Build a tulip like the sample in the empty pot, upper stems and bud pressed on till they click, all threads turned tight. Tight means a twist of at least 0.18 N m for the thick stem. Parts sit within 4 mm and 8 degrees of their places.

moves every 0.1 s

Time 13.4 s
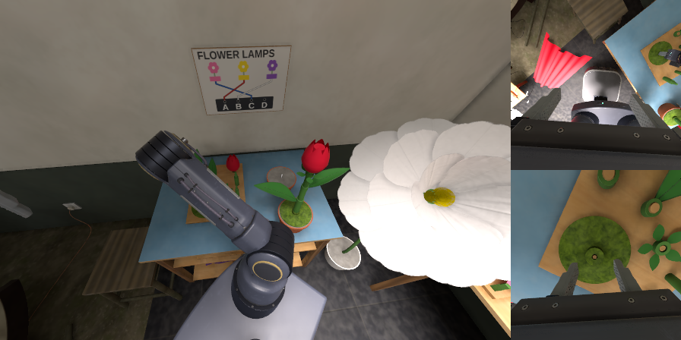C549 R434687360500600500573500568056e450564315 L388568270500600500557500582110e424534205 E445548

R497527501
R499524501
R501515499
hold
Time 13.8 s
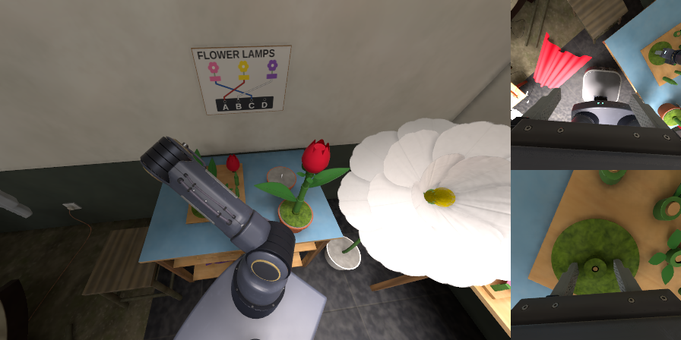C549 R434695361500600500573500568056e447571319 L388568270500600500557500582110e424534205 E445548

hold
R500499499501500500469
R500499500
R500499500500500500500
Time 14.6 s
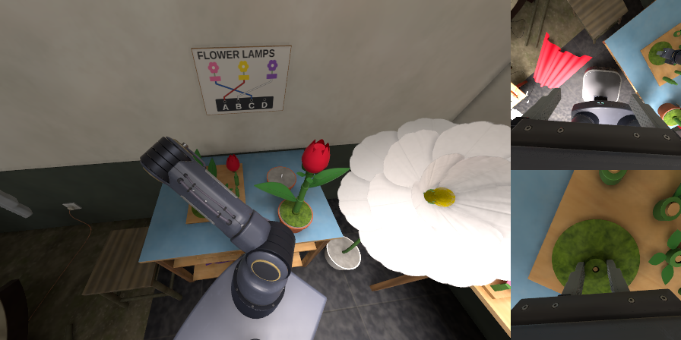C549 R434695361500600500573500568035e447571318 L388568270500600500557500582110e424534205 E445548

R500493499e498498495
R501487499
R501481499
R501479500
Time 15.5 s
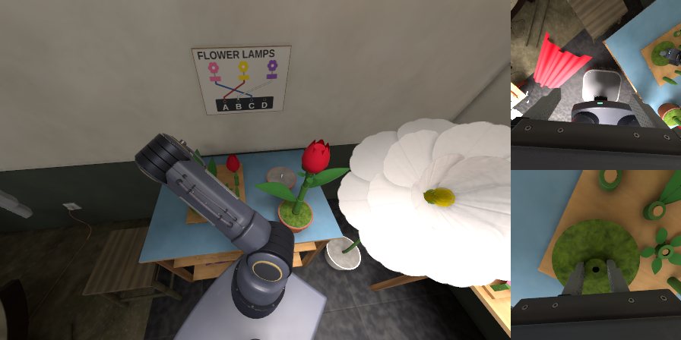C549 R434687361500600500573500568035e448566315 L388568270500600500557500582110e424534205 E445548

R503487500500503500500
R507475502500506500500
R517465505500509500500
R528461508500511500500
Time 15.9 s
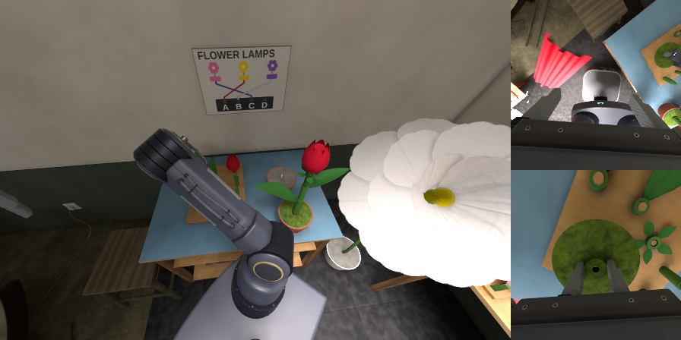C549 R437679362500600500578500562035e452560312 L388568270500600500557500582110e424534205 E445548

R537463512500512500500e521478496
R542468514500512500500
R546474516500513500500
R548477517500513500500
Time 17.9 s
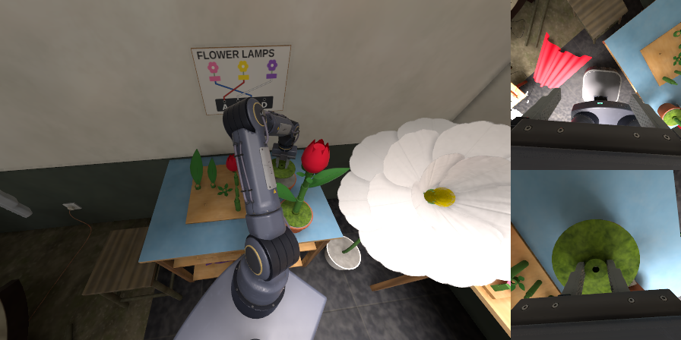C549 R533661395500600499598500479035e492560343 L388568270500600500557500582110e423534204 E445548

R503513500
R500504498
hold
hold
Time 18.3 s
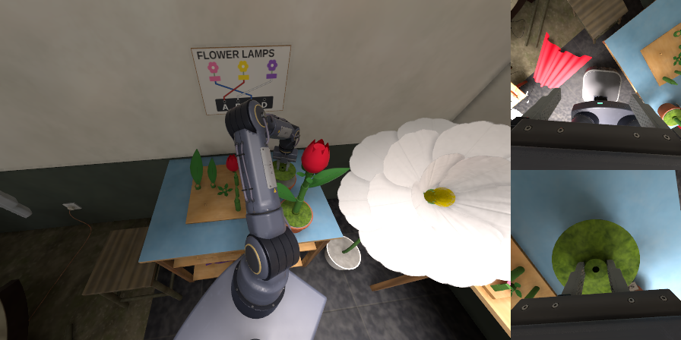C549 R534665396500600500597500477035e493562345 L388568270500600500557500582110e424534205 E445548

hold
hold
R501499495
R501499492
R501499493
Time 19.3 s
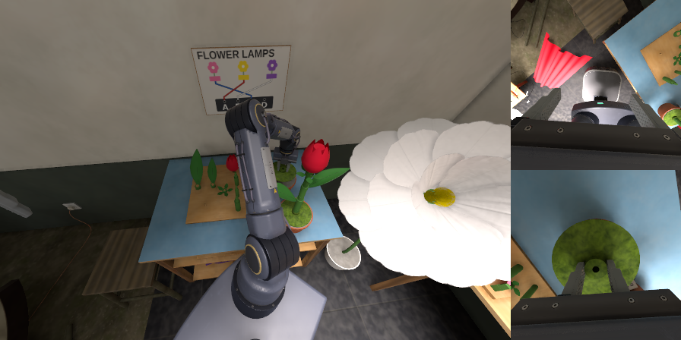C549 R534665393500600500597500477035e493561344 L388568270500600500557500582110e424534205 E445548

R500500494
R500501494
R499503495
R499504497
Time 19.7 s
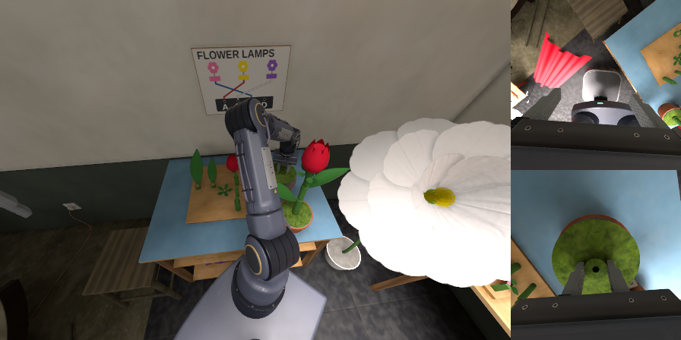C549 R534666392500600500597500477035e493560344 L388568270500600500557500582110e424534205 E445548

R500505499
R501505499
R501504499
R500505499
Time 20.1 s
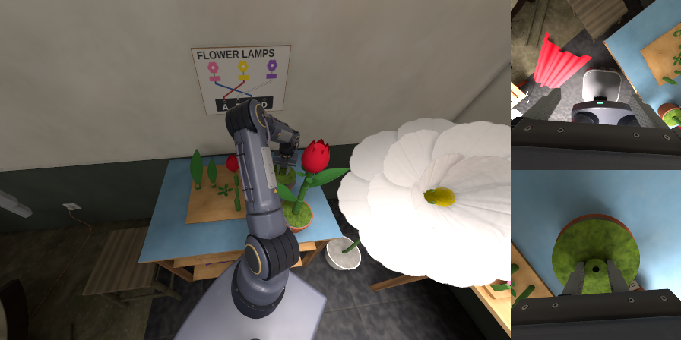C549 R534668392500600500597500477035e493561345 L388568270500600500557500582110e424534205 E445548

R500505499
R500505499
R500504498
R500504498
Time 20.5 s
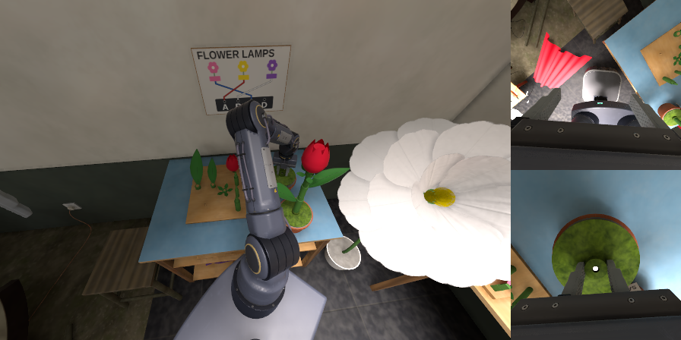C549 R534671391500600500597500477035e493563346 L388568270500600500557500582110e424534205 E445548

R500505499500500500500
R500505499
R501505499
R501505499
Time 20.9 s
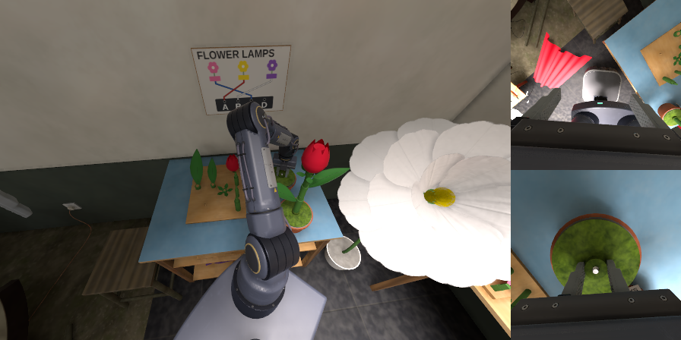C549 R534673392500600500597500477035e494564347 L388568270500600500557500582110e424534205 E445548

R500505499
R500504499
hold
hold
R500499499
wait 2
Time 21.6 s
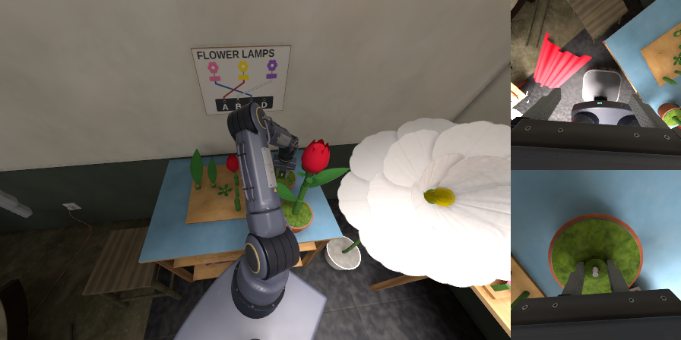C549 R534675392500600500597500477035e494565348 L388568270500600500557500582110e424534205 E445548

hold
R500499499500500500515
hold
hold
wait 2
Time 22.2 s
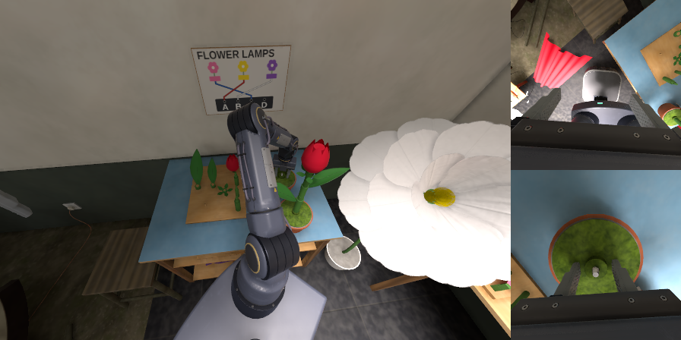C549 R534675392500600500597500477050e494565348 L388568270500600500557500582110e424534205 E445548

R501493498
R500483498500500500496
R495474499
R487471500
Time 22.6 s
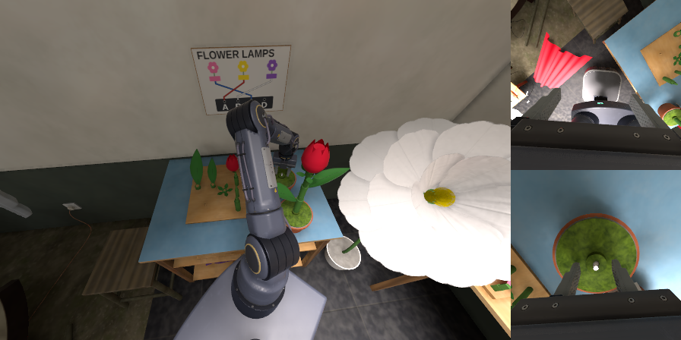C549 R533669392500600500597500477050e493561345 L388568270500600500557500582110e424534205 E445548

R475474500
R462479498
R454485494e475488480
R449489489e473490478
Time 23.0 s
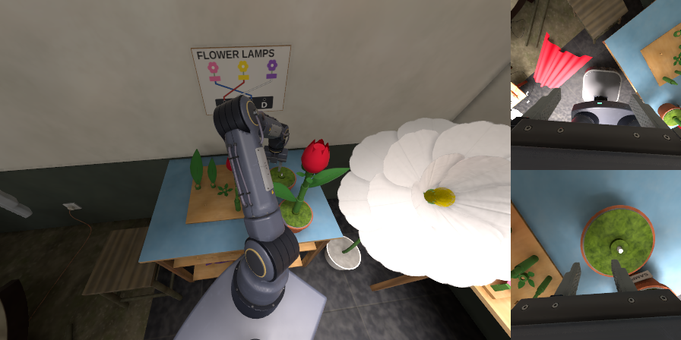C549 R519660391500600500597500477045e486555337 L388568270500600500557500582110e424534205 E445548

R451493485500498500500e476490477
R454497481500495500500e480490477
R457499477500491501500e484489477
R461501474500486501500
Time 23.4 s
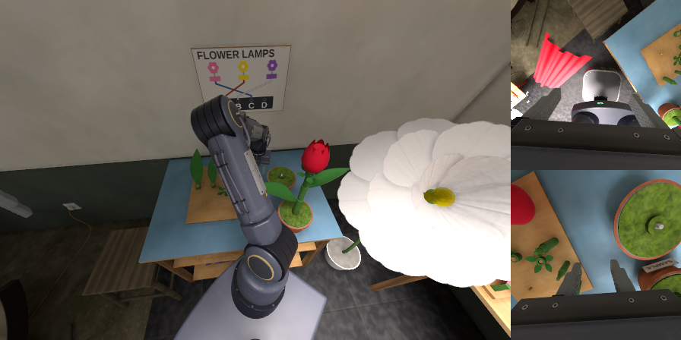C549 R500659384500600500599500484046e477551327 L388568270500600500557500582110e424534205 E445548

R466502472500483500500
R468503469500482500500
R471504468500482500500
R474505465500482500500
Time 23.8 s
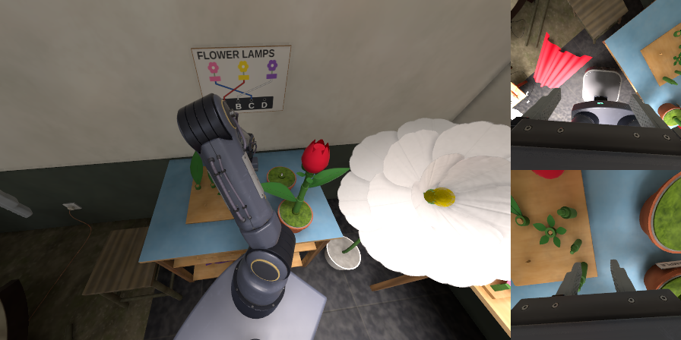C549 R486660372500600500600500509046e476546318 L388568270500600500557500582110e424534205 E445548

R478507464499483500500
R481508463499483500500e498493483
R486509469500486500500e498496488
R491510476500489500500e499498494
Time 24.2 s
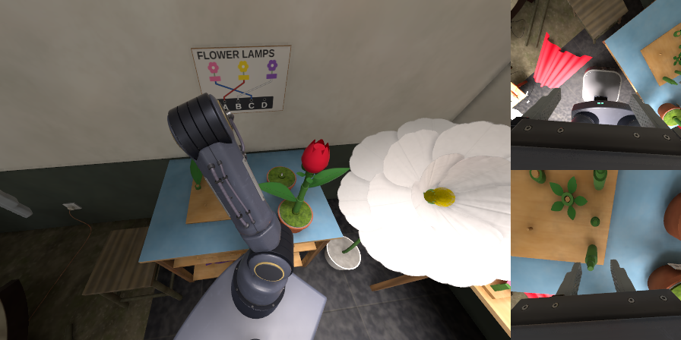C549 R478664358501600500595499532046e475542311 L388568270500600500557500582110e424534205 E445548

R496507486500493501500e500500499
R499503493
R500500498
hold
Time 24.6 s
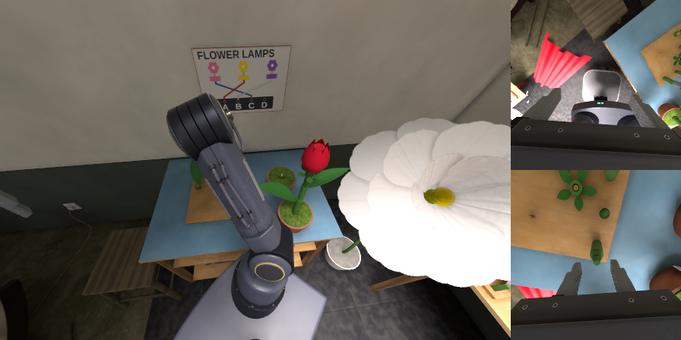C549 R477666355500600500592500538046e475542310 L388568270500600500557500582110e424534205 E445548

hold
R501505500
R501513500
R501522500
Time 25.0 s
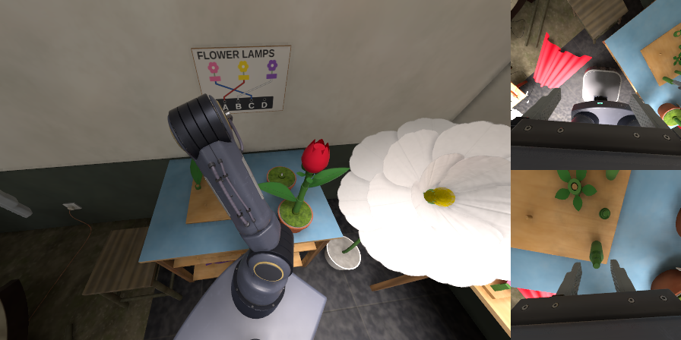C549 R477669355500600500592500538046e474544313 L388568270500600500557500582110e424534205 E445548

R501529500
R501532500
R501532500500500500500
R501528499
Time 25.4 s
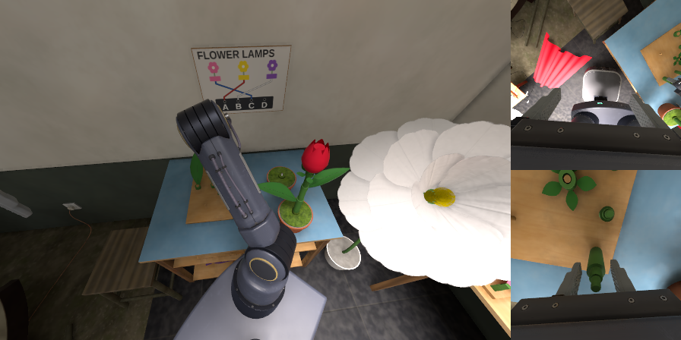C549 R477683355500600500593500538046e472551323 L388568270500600500557500582110e424534205 E445548

R500523499
R500514499
R500505499
hold
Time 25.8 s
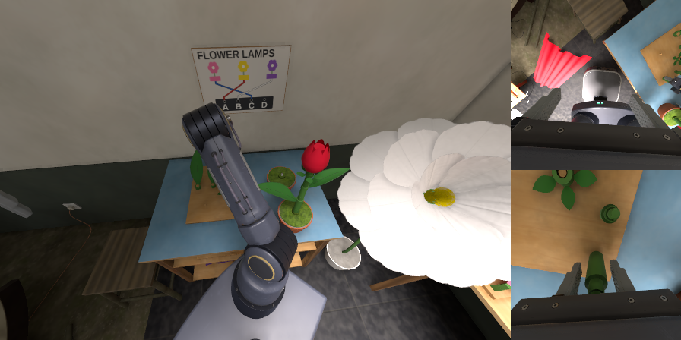C549 R477688355500600500592500538046e471556329 L388568270500600500557500582110e424534205 E445548

R501499499500500500468
hold
hold
hold
hold
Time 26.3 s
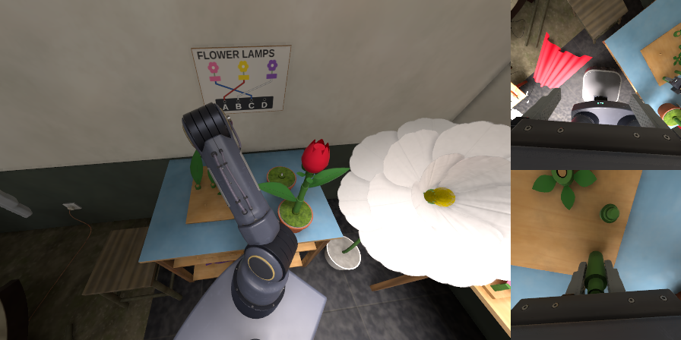C549 R477688355500600500592500538027e472556329 L388568270500600500557500582110e424534205 E445548

hold
hold
R500496499
R500490499
R500483499
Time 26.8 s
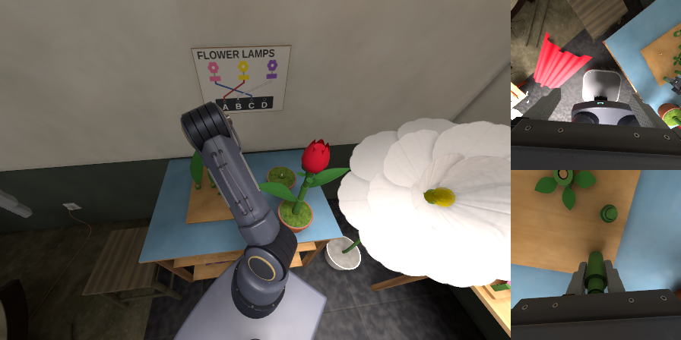C549 R477686355500600500593500538027e472554328 L388568270500600500557500582110e424534205 E445548

R500478499
R501482499
hold
hold
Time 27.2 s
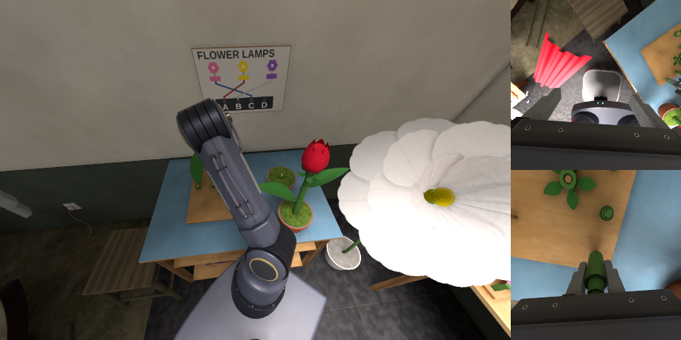C549 R477680355500600500592500538027e472550323 L388568270500600500557500582110e424534205 E445548

R500499500
hold
R501497500500499500500
R502489503500496500500
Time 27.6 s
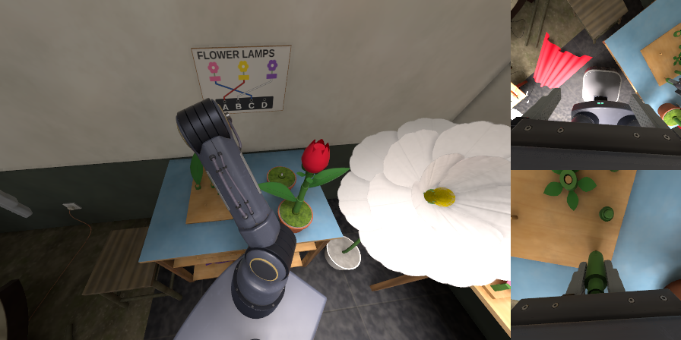C549 R477679355500600499592500539027e472550322 L388568270500600500557500582110e424534205 E445548

R503480508500492500500
R506471516500487500500
R511467523500483500500e514488491
R515466528500482500500
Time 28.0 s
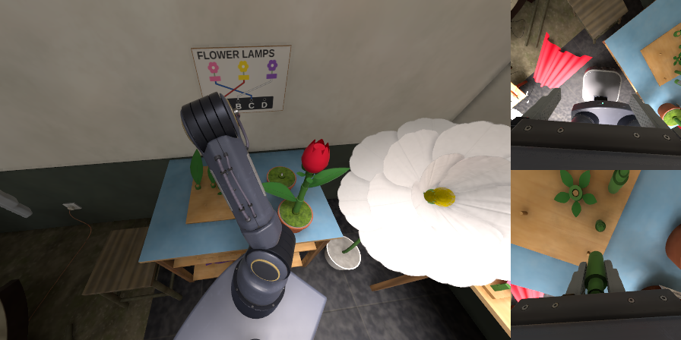C549 R480668363500600499582500557027e477545319 L388568270500600500557500582110e424534205 E445548

R517468529501482500500
R520470529501482500500
R523471528500482500500
R526473527500482500500
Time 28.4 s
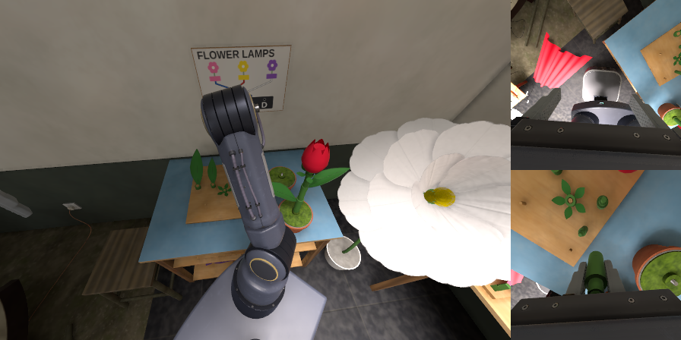C549 R488655375500600499565500576027e487542319 L388568270500600500557500582110e424534205 E445548

R528473527501482500500
R531475524501482500500
R533477522500482499500
R537479520500482499500
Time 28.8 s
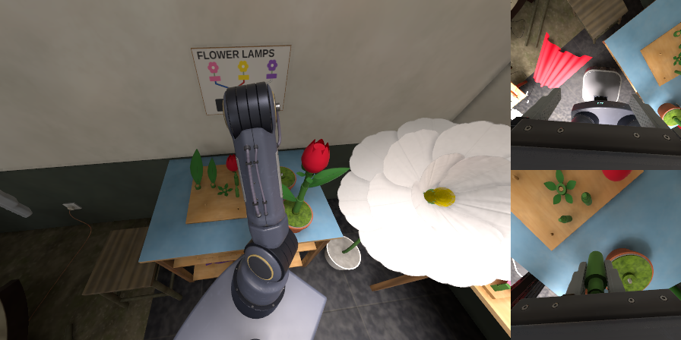C549 R502645386501600500543500590027e496541322 L388568270500600500557500582110e424534205 E445548

R538481518500482500500e515502507
R541484514501482501500e515502507
R543489511501482500500
R545496507500481500500
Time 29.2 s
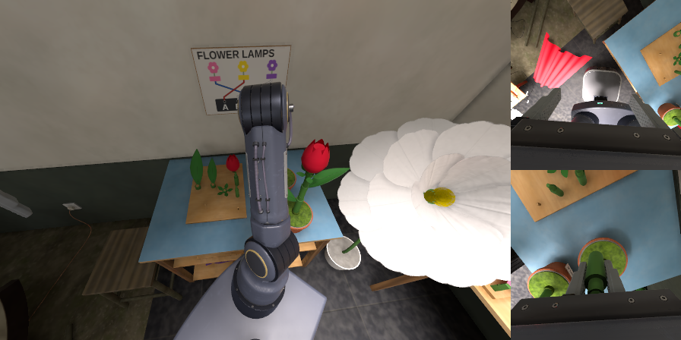C549 R519640392500600500518500598027e503542325 L388568270500600500557500582110e424534205 E445548

R543504503500482500500
R537516500501483500500
R529525498501484500500
R517527498500487500500
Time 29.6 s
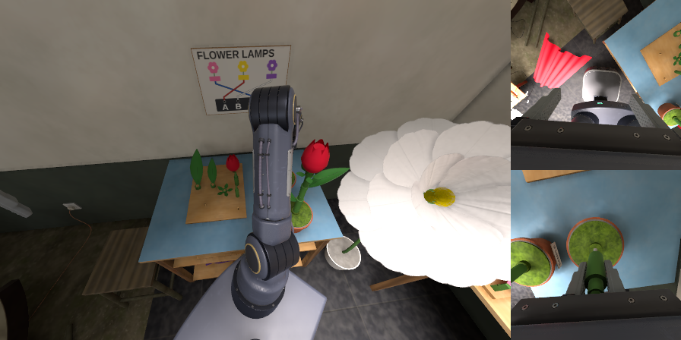C549 R533648392500600500494500600027e508545330 L388568270500600500557500582110e423534205 E445548

R507521498500491499500
R502512498
hold
hold
hold
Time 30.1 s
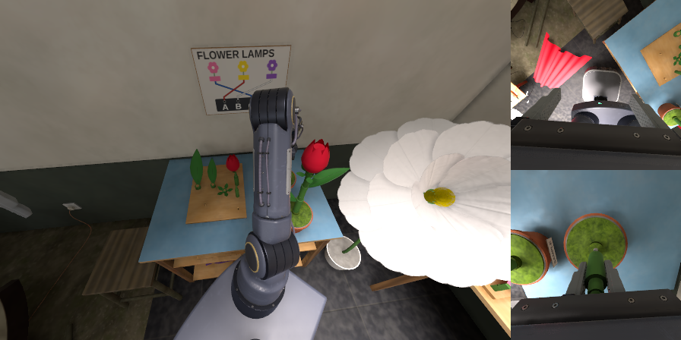C549 R534652392501600500489500599027e508548333 L388568270500600500557500582110e424534205 E445548

R500499499
R500501499
R500503499
R500505498500499501500
R500505498
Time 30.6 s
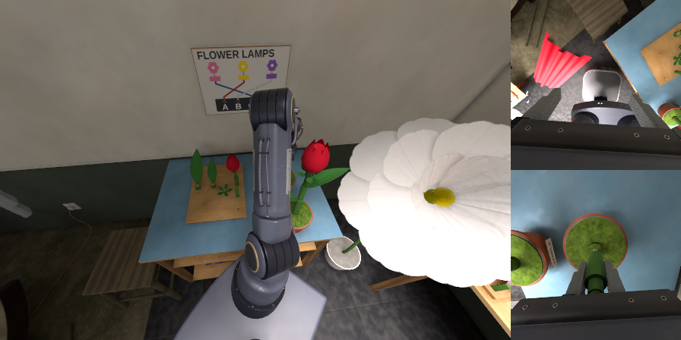C549 R534654392500600500488500599027e508548334 L388568270500600500557500582110e424534205 E445548

R500505498
R500505499
R500505499
R500505499
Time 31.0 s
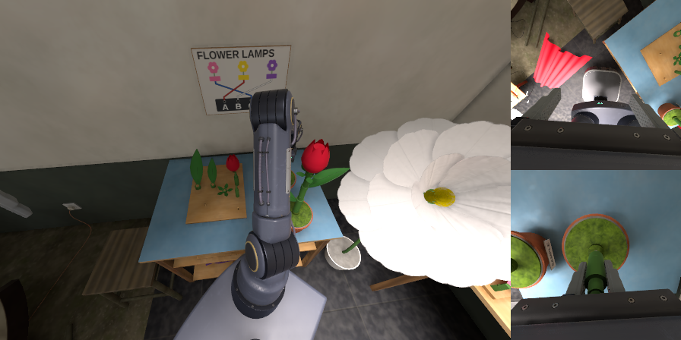C549 R534657392500600500488500599027e508550335 L388568270500600500557500582110e424534205 E445548

R500504498
R500504498
R500505498
R500505499
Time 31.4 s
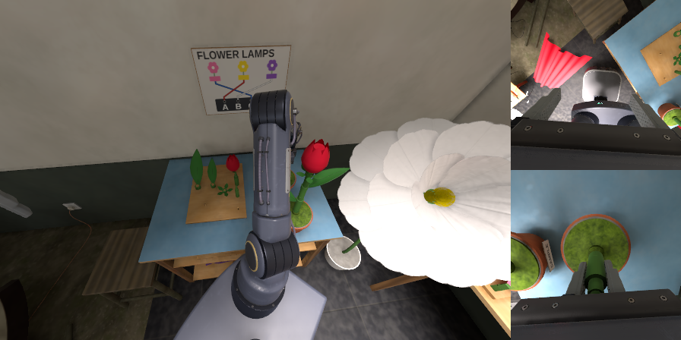C549 R534659392500600500488500599027e508550337 L388568270500600500557500582110e424534205 E445548

R500505499
R501505499
R500505499
R500505499
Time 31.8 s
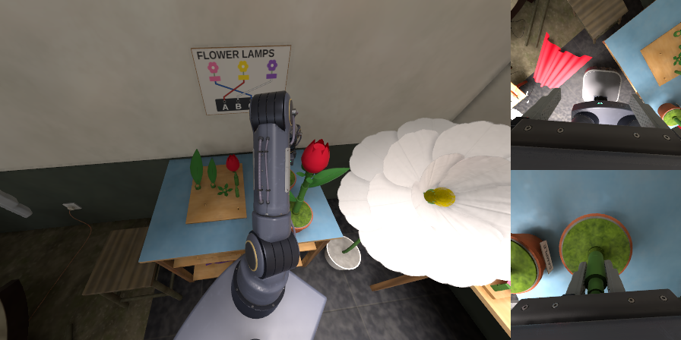C549 R534662392500600500488500599027e508552338 L388568270500600500557500582110e424534205 E445548

R500499499
hold
hold
hold
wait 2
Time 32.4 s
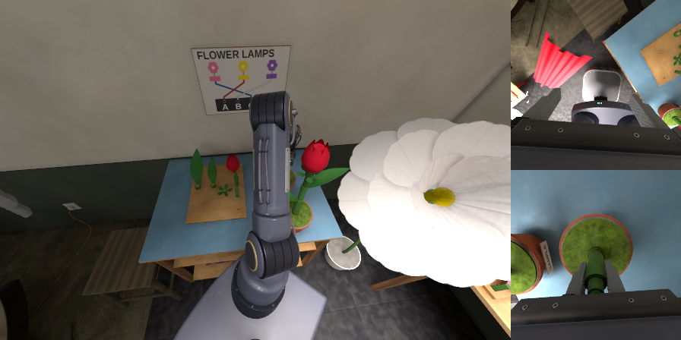C549 R534662392500600500488500599027e508552338 L388568270500600500557500582110e424534205 E445548

R500499499501504500500
R500499499501522500500
R500499499501541500500
R501499499501551500500
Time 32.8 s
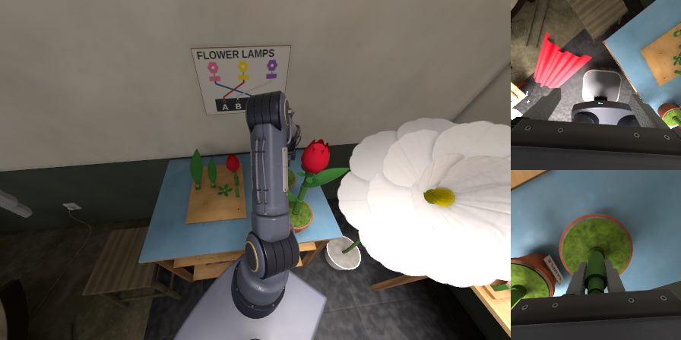C549 R534662391500600500526500596027e506552338 L388568270500600500557500582110e423534205 E445548

R501499499500553500500e482506505
R501499499500554499500
R500499499500554499500
R501499499500555500500
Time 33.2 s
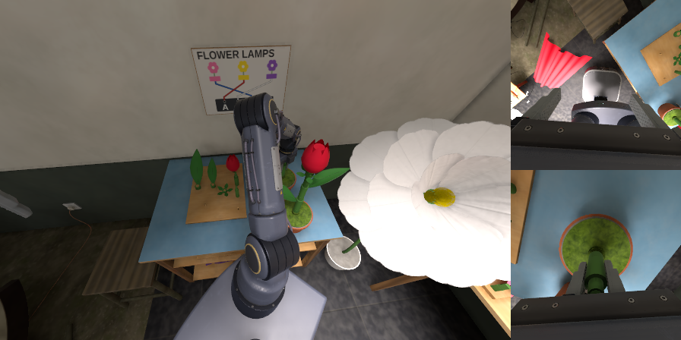C549 R534662392500600500586500550027e499555340 L388568270500600500557500582110e424534205 E445548

R501499499500555499500e479511506
R501499499500554499500
R500499499500554499500
R500500499499554500500e481514507
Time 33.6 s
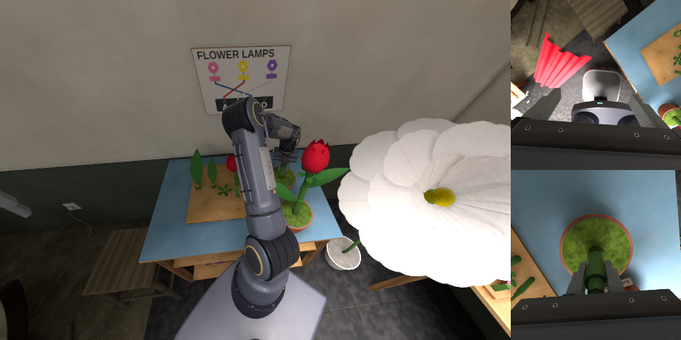C549 R534662392500600500597500475027e492558342 L388568270500600500557500582110e424534205 E445548

R501500499499553500500
R500500499499554500500
R500500499499553500500e483516506
R500500499499553500500
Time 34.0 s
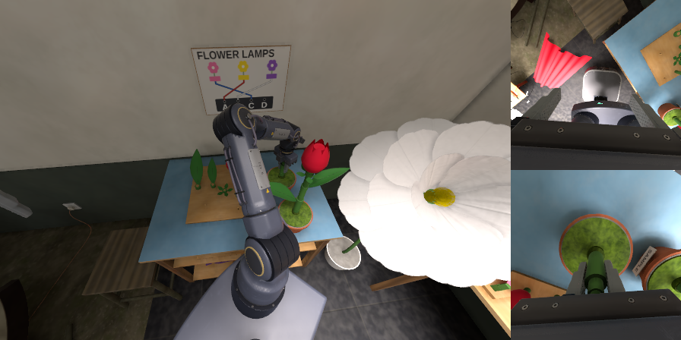C549 R534662392501600500553500415027e485564344 L388568270500600500557500582110e424534205 E445548

R500500499499554500500
R500500499499555500500e486518507
R500500499499550501510
R500500499499533501500
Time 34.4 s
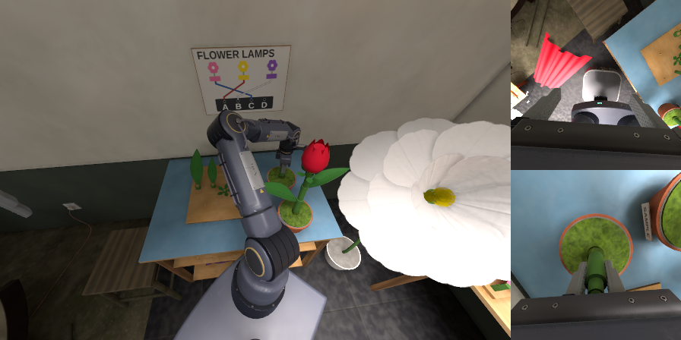C549 R534662392500600500482500402027e479570346 L388568270500600500557500582110e424534205 E445548

R500500499500513501500
hold
R501499497499496500500
R501499498499478500500e503497500
